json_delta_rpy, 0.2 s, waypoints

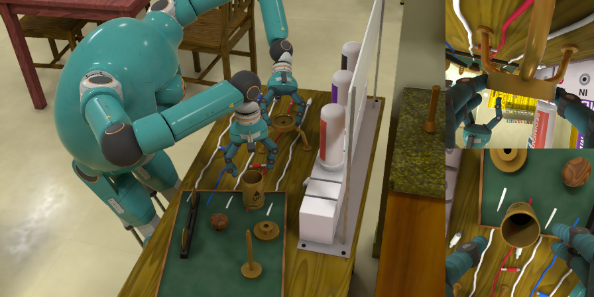R 499 -256 132, 1 0 -100, -89 -46 -1, 71, tips 0 -45 146, 12 43 147, -12 43 147. L 497 20 84, 28 -85 -45, 92 37 -14, 71, tips 0 43 147, 12 -40 149, -12 -51 147. Base. Camera 901 -1252 1046, -34 71 -62, 93 37 -9

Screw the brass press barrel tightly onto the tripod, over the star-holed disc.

{"right": {"position": {"x": -0.6, "y": 0.9, "z": -11.7}, "rotation": {"roll": 0.0, "pitch": 0.0, "yaw": -0.1}, "thumb": {"thumb_x": 0.0, "thumb_y": 0.0, "thumb_z": 0.1}, "index": {"index_x": 0.0, "index_y": 0.2, "index_z": 0.0}, "middle": {"middle_x": 0.0, "middle_y": -0.1, "middle_z": 0.0}}, "left": {"position": {"x": -0.1, "y": 0.1, "z": 0.0}, "grip": 0.45, "thumb": {"thumb_x": 0.0, "thumb_y": -17.2, "thumb_z": -1.7}, "index": {"index_x": 0.0, "index_y": 23.3, "index_z": -3.9}, "middle": {"middle_x": 0.0, "middle_y": 0.4, "middle_z": 0.0}}, "base": {"forward": 0.0, "left": -0.2, "turn_left": 0.0}}
